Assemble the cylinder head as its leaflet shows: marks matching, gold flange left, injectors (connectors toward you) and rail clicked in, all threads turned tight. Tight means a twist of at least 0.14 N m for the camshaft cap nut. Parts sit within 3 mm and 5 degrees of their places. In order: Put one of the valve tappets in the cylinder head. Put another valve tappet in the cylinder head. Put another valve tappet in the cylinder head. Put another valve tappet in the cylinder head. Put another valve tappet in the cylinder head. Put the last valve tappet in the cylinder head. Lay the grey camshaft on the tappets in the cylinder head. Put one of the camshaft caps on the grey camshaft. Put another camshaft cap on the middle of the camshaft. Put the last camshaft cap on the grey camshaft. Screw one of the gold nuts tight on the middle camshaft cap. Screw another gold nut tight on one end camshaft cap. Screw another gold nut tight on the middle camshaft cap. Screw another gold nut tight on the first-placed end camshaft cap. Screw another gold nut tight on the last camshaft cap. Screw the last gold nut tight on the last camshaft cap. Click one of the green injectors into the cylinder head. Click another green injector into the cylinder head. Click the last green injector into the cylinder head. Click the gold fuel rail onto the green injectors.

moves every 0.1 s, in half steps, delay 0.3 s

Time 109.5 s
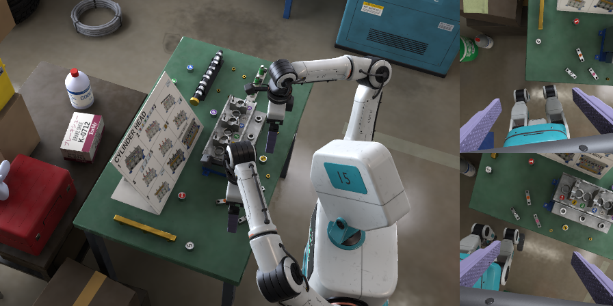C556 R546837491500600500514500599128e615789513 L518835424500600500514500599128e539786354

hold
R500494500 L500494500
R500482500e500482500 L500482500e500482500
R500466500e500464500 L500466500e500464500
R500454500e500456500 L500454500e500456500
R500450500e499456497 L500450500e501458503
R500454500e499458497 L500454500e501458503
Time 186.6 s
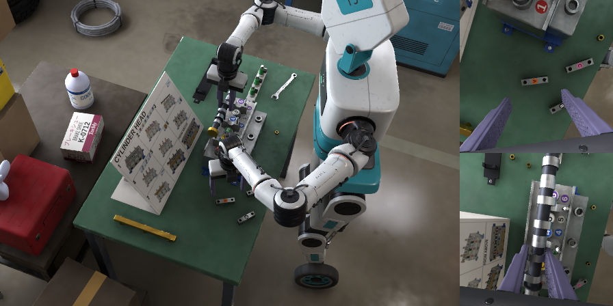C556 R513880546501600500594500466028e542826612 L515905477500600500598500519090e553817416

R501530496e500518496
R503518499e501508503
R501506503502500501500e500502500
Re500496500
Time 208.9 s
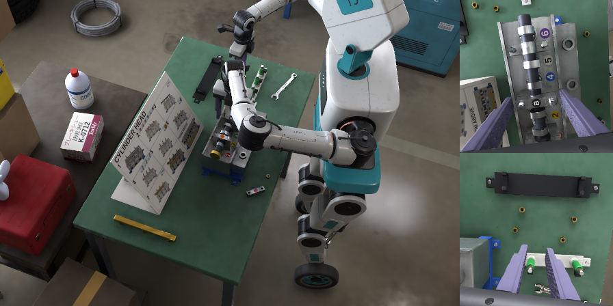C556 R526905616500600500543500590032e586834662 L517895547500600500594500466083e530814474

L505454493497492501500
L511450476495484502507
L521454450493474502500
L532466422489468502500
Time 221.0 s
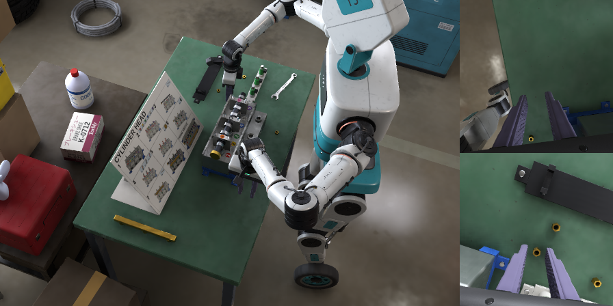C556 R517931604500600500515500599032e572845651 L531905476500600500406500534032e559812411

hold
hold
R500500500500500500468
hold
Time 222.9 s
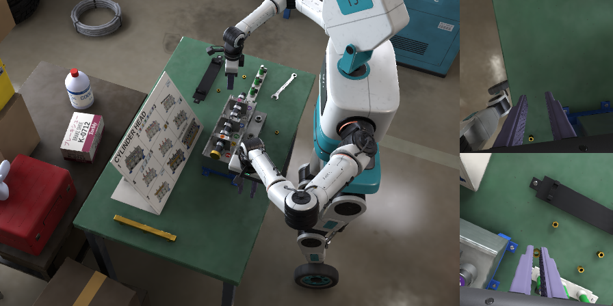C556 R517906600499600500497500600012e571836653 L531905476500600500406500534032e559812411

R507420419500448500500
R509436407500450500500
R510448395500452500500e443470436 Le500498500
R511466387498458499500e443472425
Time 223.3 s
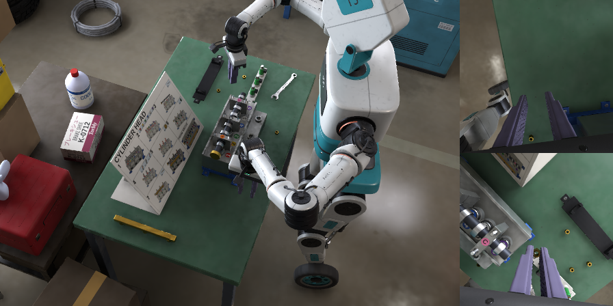C556 R518886586500600501459499591012e562829646 L531905476500600500406500534032e559812411

R512484383498464499500e446486417
R510502388500472500500
R510516401500480500500
R508528428497488501500
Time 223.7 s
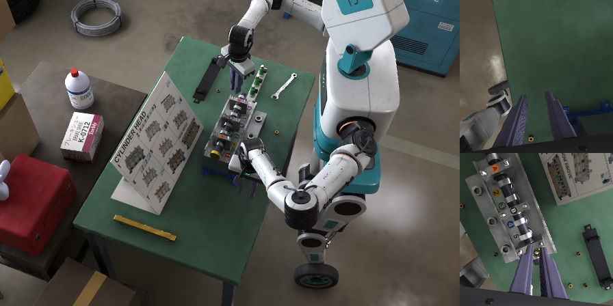C556 R521878562500600501432499573012e550823630 L531905476500600500406500534032e559811411

R504532455
R501530479
R500524494
R500514500
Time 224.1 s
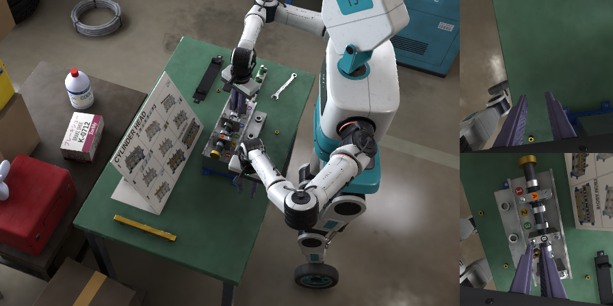C556 R523883545500600501424499565012e544826617 L531905476500600500406500534032e559811411

hold
hold
hold
R500502500501500498500
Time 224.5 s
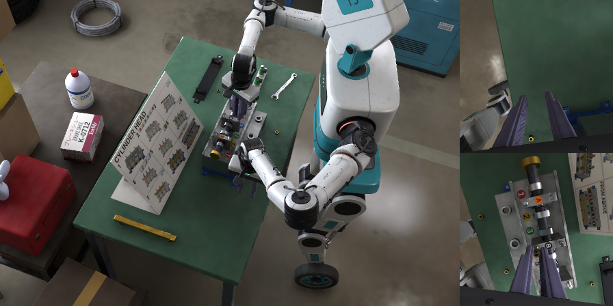C556 R523886545499600500425500566012e544827616 L531905476500600500406500534032e559811411

R501508498
R501514498
R500518500
R500516500
R500512500
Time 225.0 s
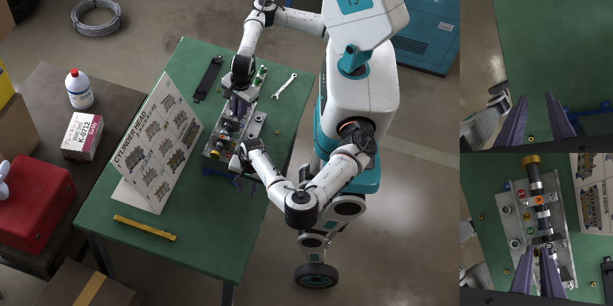C556 R523888544500600500425500566012e543828616 L531905476500600500406500534032e559811411

hold
hold
R498504499500548500500
R498504499500596500500
R500504500500614500500
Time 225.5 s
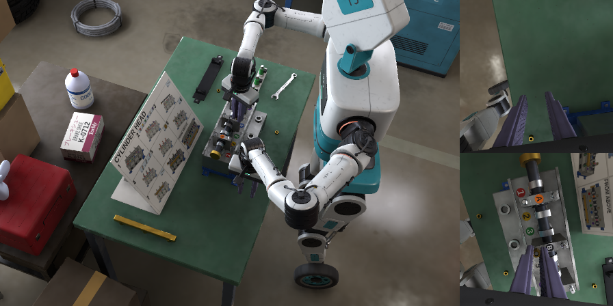C556 R523890545500600501425500566012e544829616 L531905476500600500406500534032e559811411

R500504500500616500500
R500504500500616500500
R498504499500616500500
R498504499500618500500
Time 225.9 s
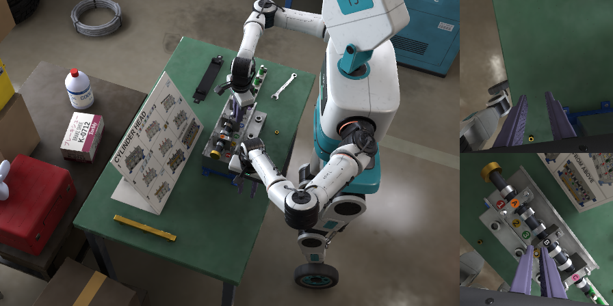C556 R523890545500600500482500598012e544830616 L531905476500600500406500534032e559811411

R498504499500618500500
R500504500499616502500
R500504500499616502500
R500504500500616500500
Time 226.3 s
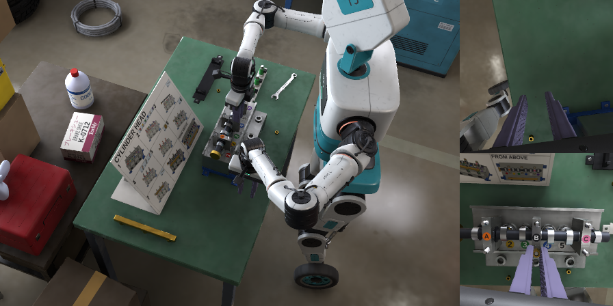C556 R523890545501600500564500577012e544831616 L531905476500600500406500534032e559811411

R500504500500616500500
R500502500500618500500
R500502500500618500500
R500500500500616500500
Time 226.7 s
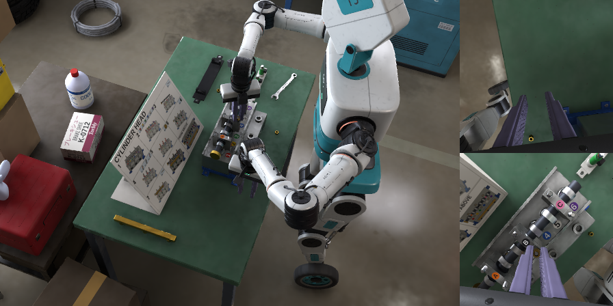C556 R523890545500600500600500502012e544831616 L531905476500600500406500534032e559811411

R500500500500616500500
R500500500500616500500
R500500500500614500500
R500500500500614500500
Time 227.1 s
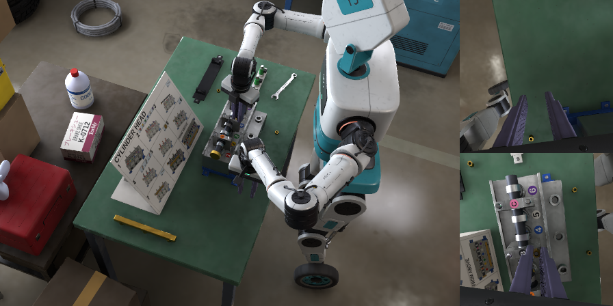C556 R523890545500600500565500424012e544832616 L531905476500600500406500534032e559811411

R500500500500614500500
R500500500500616500500
R500500500500616500500
R500500500500614500500
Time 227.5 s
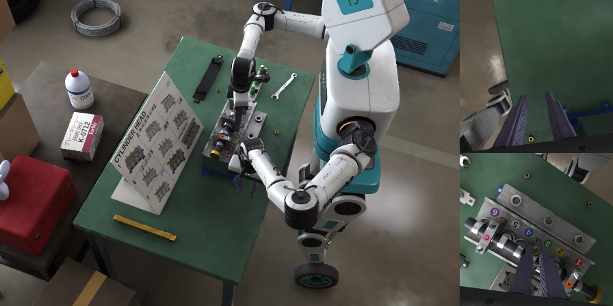C556 R523890545500600500484500401012e544833616 L531905476500600500406500534032e559811411

R500500500500606500500
R500500500500568500500
hold
R500500500500504500500
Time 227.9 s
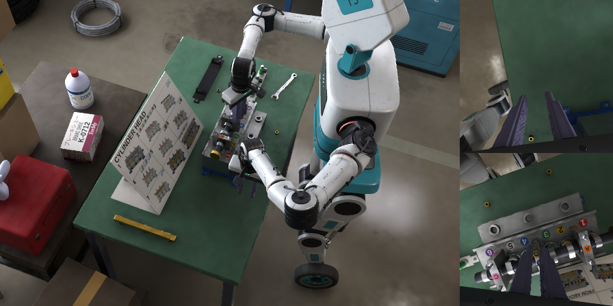C556 R523890545500600500415500448012e544835616 L531905476500600500406500534032e559811411

hold
hold
R500500500500500500510
R500500500500500500509
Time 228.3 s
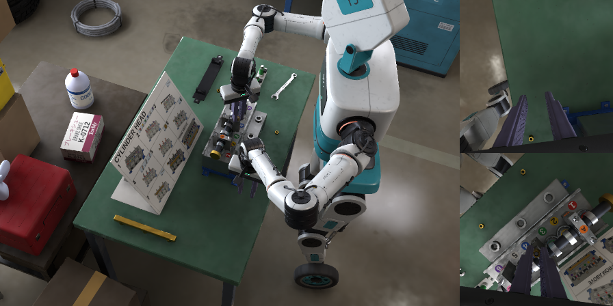C556 R523890545500600500406500466012e544835616 L531905476500600500406500534032e559811411

hold
hold
R500500500500492500500
R500500500500452500500
